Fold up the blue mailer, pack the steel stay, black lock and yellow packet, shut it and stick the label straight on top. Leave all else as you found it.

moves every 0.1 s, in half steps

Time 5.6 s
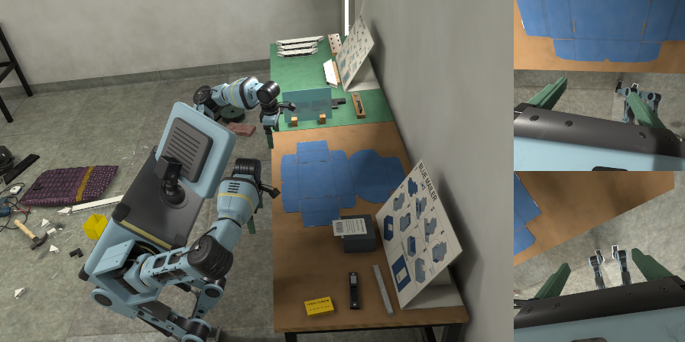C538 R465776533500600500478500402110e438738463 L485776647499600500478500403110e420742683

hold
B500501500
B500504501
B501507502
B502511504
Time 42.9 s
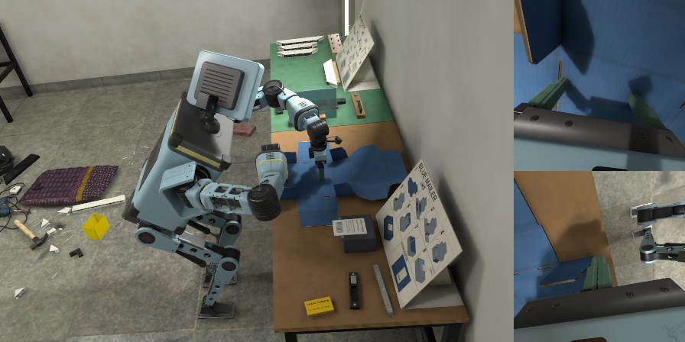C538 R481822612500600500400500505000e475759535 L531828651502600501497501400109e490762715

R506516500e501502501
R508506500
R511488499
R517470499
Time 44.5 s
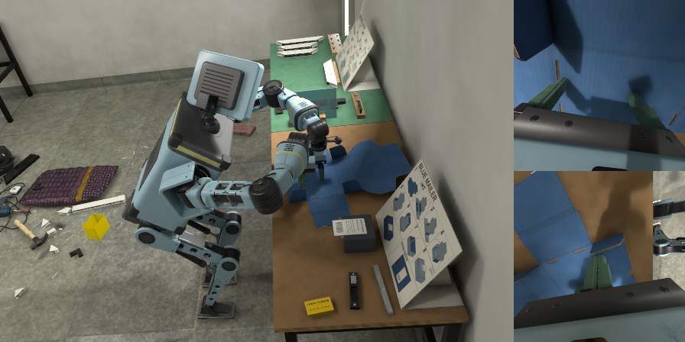C538 R509811610500600500400500505000e476756540 L531828651501600501497501400109e490762715

R535520497
R517518499 L500506500500502500494
R506510500 L501478501
L504432504500504500495
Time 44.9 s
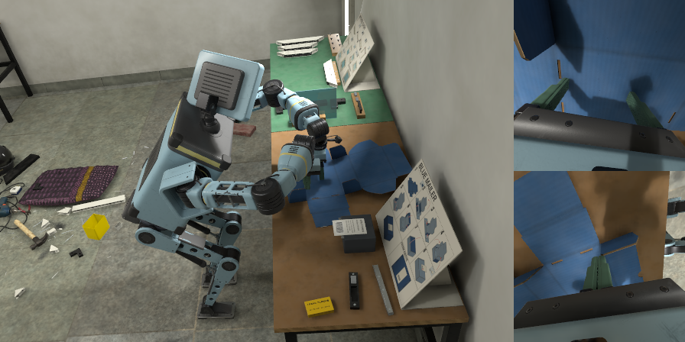C538 R512814610500600500400500505000e478758541 L531825651501600501496501400100e490762716

L507396507500518500500e489450501
L511388512500536500500e486446501
L516404518501554501500
L525430523501568501500
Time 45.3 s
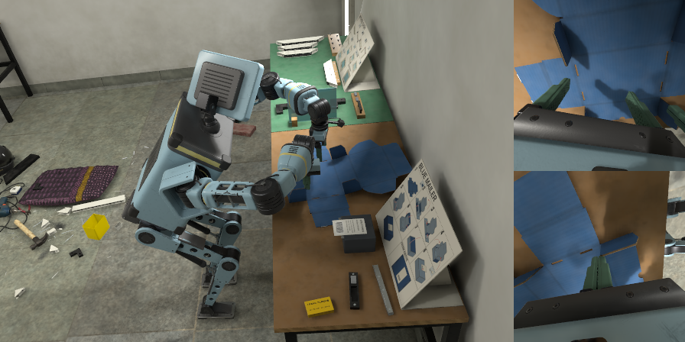C538 R512813610500600500400500505000e478758541 L534803654501600501466501406100e488752716

L532456524500576500500
L537478525501578499500
L541492526503578500500e502506489
L542496525503578500500e502506486
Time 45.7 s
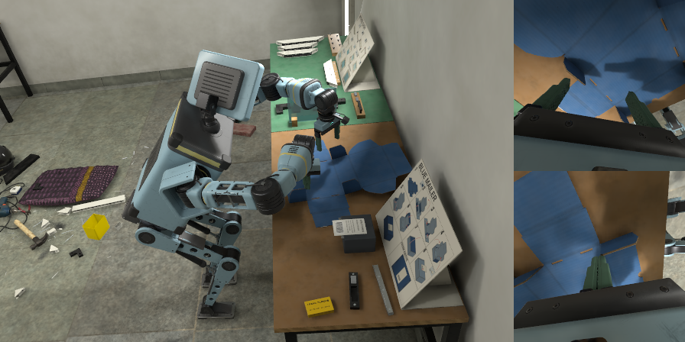C538 R512813610500600500400500505000e478758541 L542798660501600501420501440100e488753714

L542498525501578499500e505510486
L544502526501578499500e503510484
L539516525501574499500
L535540521503566500500
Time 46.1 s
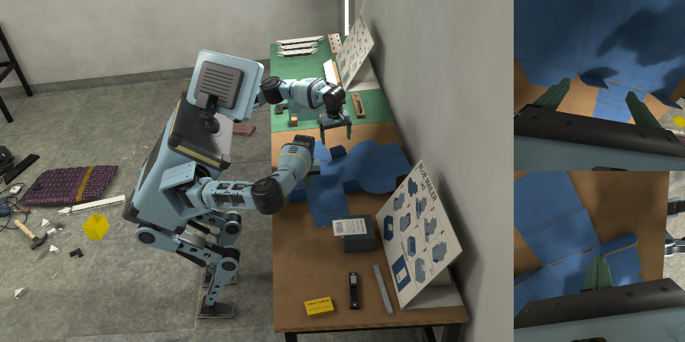C538 R512813610500600500400500505000e478758541 L551800665501600500400501492100e489755711

L522572514501546501500
L506596508500520500500
L497580503
L497536500e499512513
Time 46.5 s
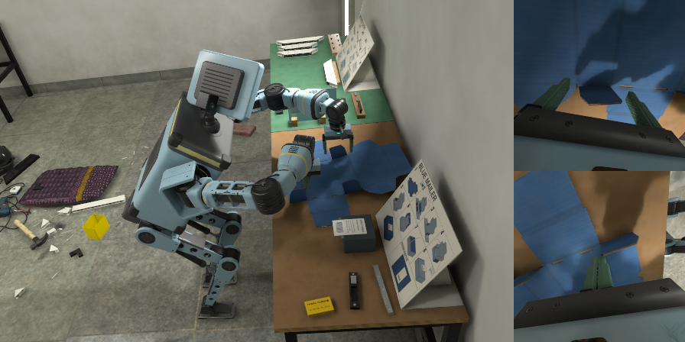C538 R512814610500600500400500505000e478758541 L552817667500600501400500506100e491765713

Le499492501
hold
hold
hold
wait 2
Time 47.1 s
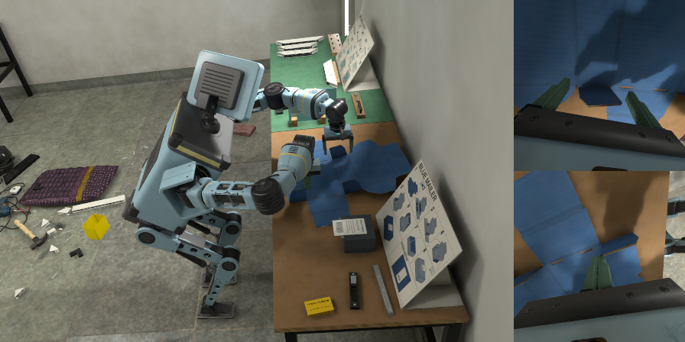C538 R512813610500600500400500505000e478758541 L552817666501600501400501506100e490764713

R497500500
hold
hold
R500492500 L500492500
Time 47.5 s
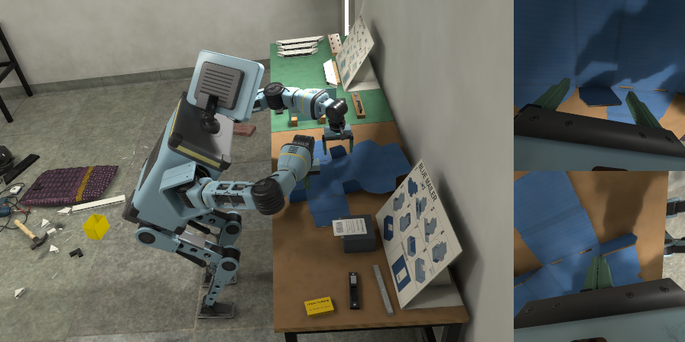C538 R512813610500600500400500505000e478758541 L552817666501600501400501506100e490764713

R494460500 L500458500
R483430501 L497422497500494500500
R453442501 L484426491500470500500
R422476502500498500500e479480476 L474452484500444500503
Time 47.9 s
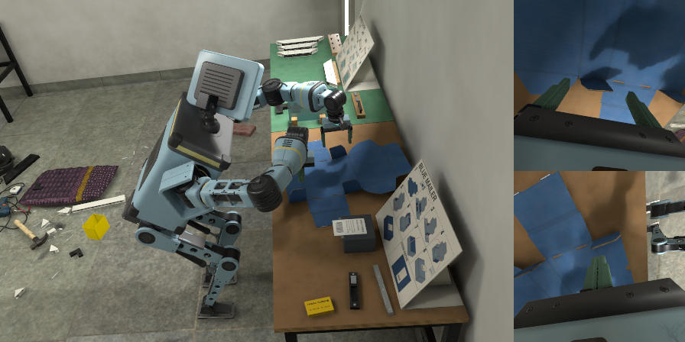C538 R505803610500600500400500505000e475753540 L550803665501600501400501491100e490758712

R407496502501496501500e477486471 L471478482500430500500
R404500502e479486476 L469492480499428501500
R404502502500498500500e482488481 L468500479499428501500
R409502502500496500500e485490487 L469502480499428501500
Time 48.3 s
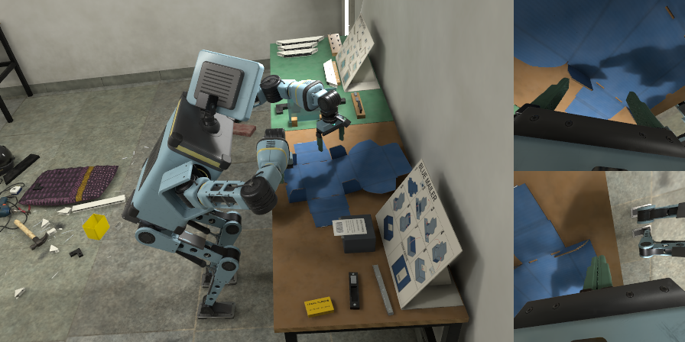C538 R484803610501600500400501503000e471750534 L543802661501600501419501441103e489755714

R445502501 L468502482499430501500
R480500501 L469502480499430501503e493488510
R497500500500500503500 L469508477499428501500e496488504
L472512475499428501500e497492500
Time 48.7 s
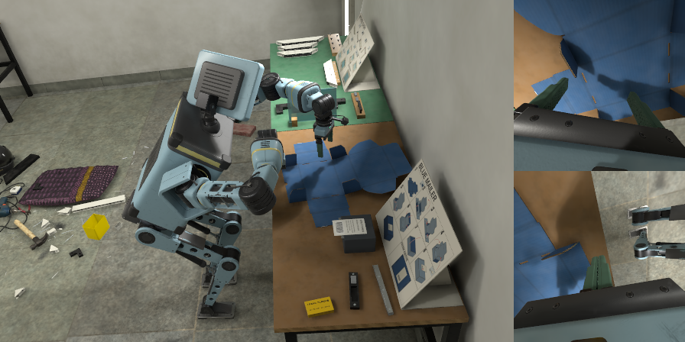C538 R479803610500600500400500502000e470749533 L538802657500600500454500411106e488753716

L473526470499428501500e500498494
L477542469500430500504
L483566474500446500500
L491586481500466500500
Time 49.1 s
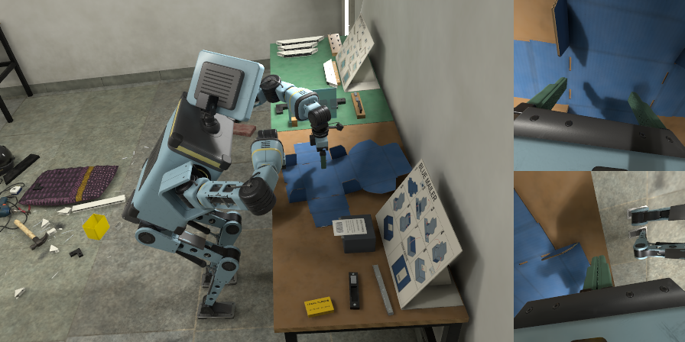C538 R479803610500600500400500502000e470749533 L533814650500600500504500400110e488755714

L497594492499482501500
L500584497e507538501
L500568500
L500548500
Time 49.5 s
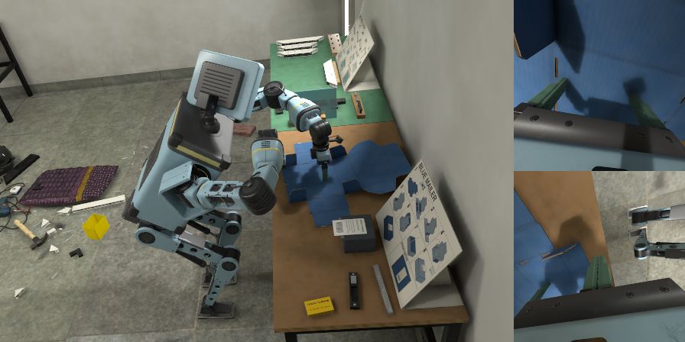C538 R479803610500600500400500502000e470749533 L532828649500600500509500400110e490763713

L500502500
hold
L501500501500500500500
hold
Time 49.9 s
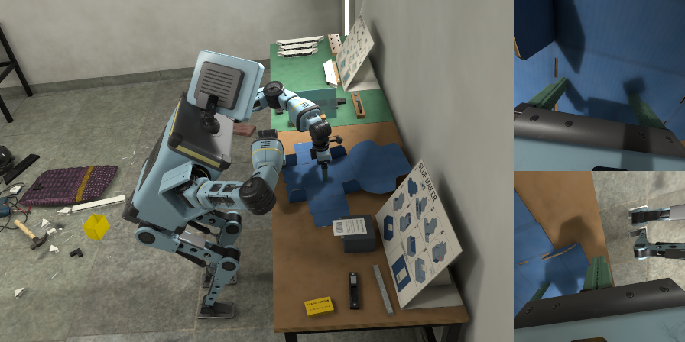C538 R479803610500600500400500502000e470749533 L532828650500600500509500400110e490763713

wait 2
L500508500
L499514499
L496516499500504500500
L493514499497508500500
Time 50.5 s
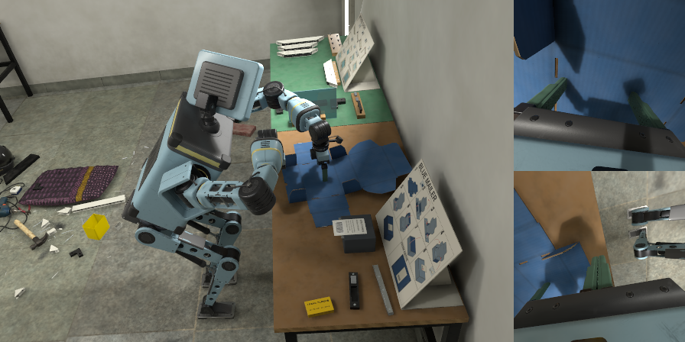C538 R479803610500600500400500502000e470749533 L532828650500600501508501400110e490763713

L490516499499512501500
L487516499499512501500
L487516499499512501500
L487516499499510501500
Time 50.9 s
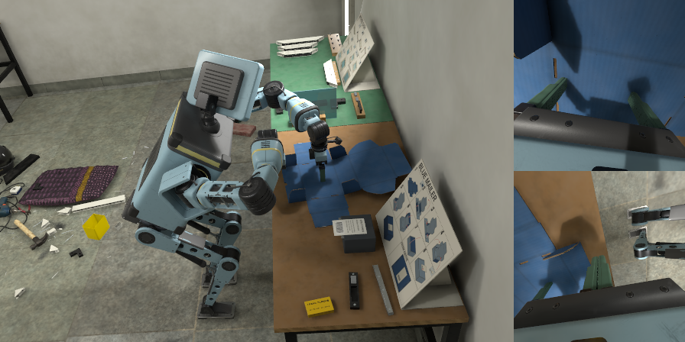C538 R479803610500600500400500502000e470749533 L531828649501600501501501400110e490763714

L490522499
L492526500
hold
L493526499499502504500
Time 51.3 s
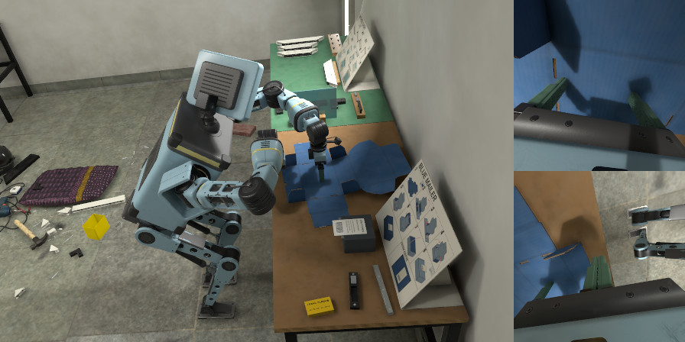C538 R479803610500600500400500502000e470749533 L531828649501600501499501400110e490763715

hold
hold
R545500492500494500500
R590498484500490500500
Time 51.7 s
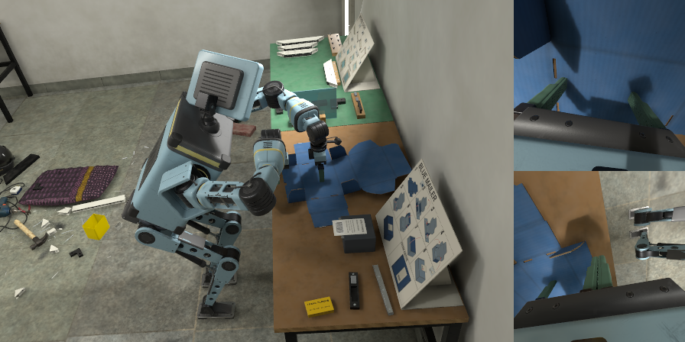C538 R485803609500600501400500499000e470750533 L531828649501600501499501400110e490763714

R608502482500488500500
R607504486499488499500e518510522
R606512493499492499500e521508527
R599526501
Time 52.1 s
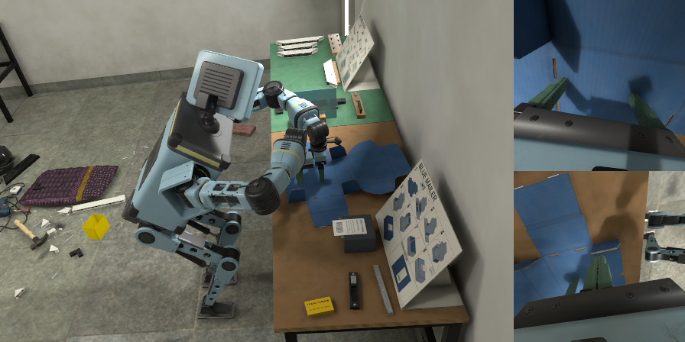C538 R508804607500600500400500492000e474753537 L531828649501600501499501400110e490763714

R568560502 L493518499
R530582500 L493510499
R493558499 L493508499
R469520499 L494508500
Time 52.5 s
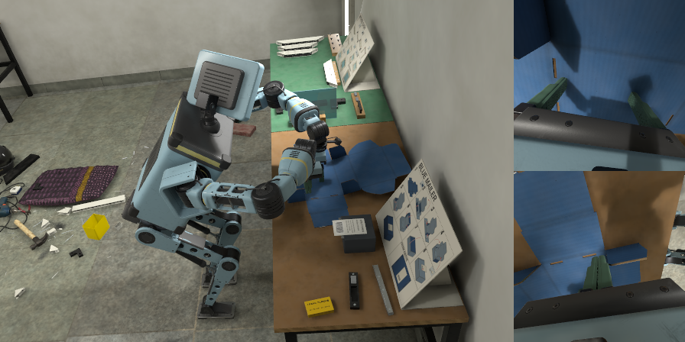C538 R513816607500600500400500492000e477761539 L530828649500600501498501400110e490763715

R460500499
R463498496
R480488498
R497472503e497478506 L501510499
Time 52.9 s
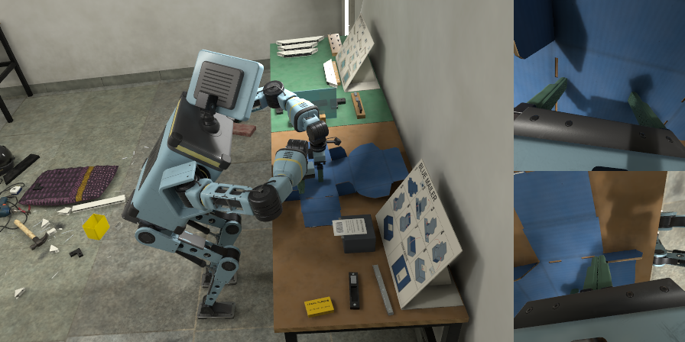C538 R506814607501600500400501492000e475760536 L530828650500600501498501400110e490763715

R492442512 L500518500
R474424517499502501500 L500526500
R440444513500506500500 L500528500
R411480509501510501500
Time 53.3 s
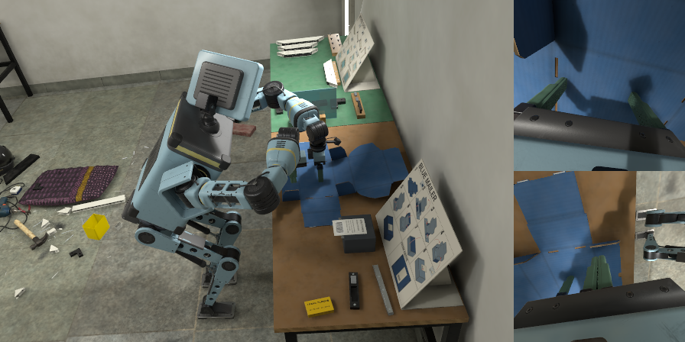C538 R499803609501600500400501494000e474753537 L530828650500600501498501400110e490764715

R397500504500512503500e479482478
R402504503500512503500e481480483
R439504502
hold
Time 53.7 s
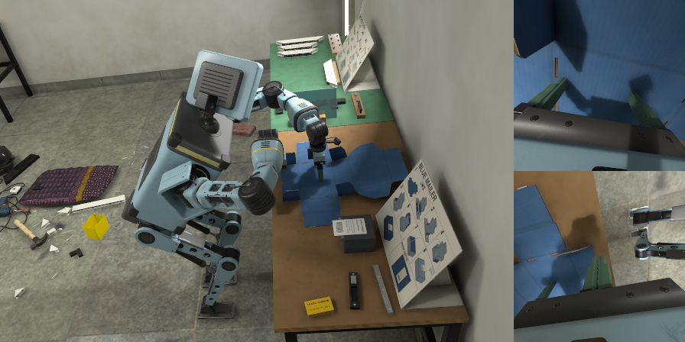C538 R480803610501600500400501502000e470749533 L530828650500600501498501400110e490763715

R501502501
hold
R503502500500502500500
hold
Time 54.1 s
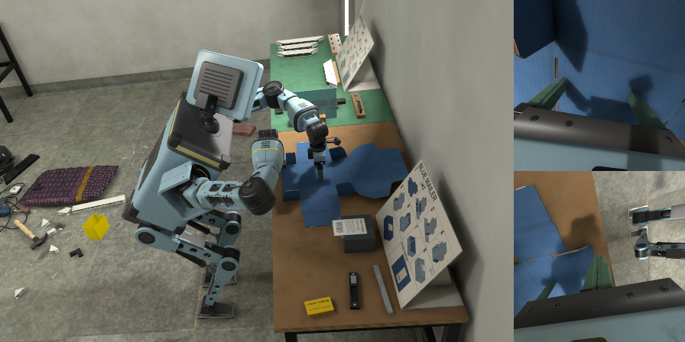C538 R480803610500600500400500502000e470749533 L530828650500600501498501400110e490763715

R504518498500500500500
R507550495500498500500
R510570492
R511568491500498500500
